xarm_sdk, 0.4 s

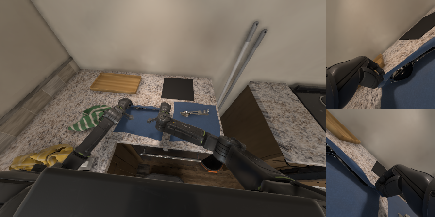R 538 46 949, 42 -1 -91, 91 0 42, 0, tips 13 40 102, 19 45 105, 5 45 105, -11 40 102, -24 41 92. L 541 271 957, 41 0 -91, -91 -1 -41, 0, tips 10 -44 100, 19 -46 105, 1 -47 105, -11 -40 102, -23 -41 92. Base. Head 6 54. Camera 126 9 1541, 58 6 -81, 10 -100 0
right.set_servo_cartesian([538.0, 45.8, 949.0, 155.3, 0.3, 89.8])
right.set_gripper_position(0)
right.move_thumb(13.4, 39.6, 102.1)
right.move_index(18.9, 45.0, 105.4)
right.move_middle(4.9, 45.0, 104.8)
right.move_ring(-10.7, 39.7, 102.0)
right.move_little(-23.5, 41.0, 91.9)
left.set_servo_cartesian([541.1, 271.0, 957.1, -155.6, -0.2, -89.6])
left.set_gripper_position(0)
left.move_thumb(10.5, -43.6, 100.1)
left.move_index(19.5, -46.4, 105.3)
left.move_middle(1.4, -46.6, 105.2)
left.move_ring(-10.6, -39.7, 102.4)
left.move_little(-22.8, -41.3, 91.7)
base.move(0.0, 0.0, 0.0)
head.move(5.7, 54.3)

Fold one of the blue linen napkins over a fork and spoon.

right.set_servo_cartesian([523.5, 46.5, 937.7, 151.6, 0.1, 89.9])
right.move_thumb(17.7, 66.4, 84.9)
right.move_index(15.6, 25.4, 95.4)
right.move_middle(4.4, 35.6, 100.1)
right.move_ring(-10.8, 40.1, 102.0)
right.move_little(-23.4, 41.0, 91.9)
left.set_servo_cartesian([528.4, 271.1, 949.7, -151.9, -0.1, -89.6])
left.move_thumb(16.7, -65.3, 86.0)
left.move_index(15.9, -26.7, 95.3)
left.move_middle(4.0, -36.4, 99.9)
base.move(0.1, 0.0, 0.0)
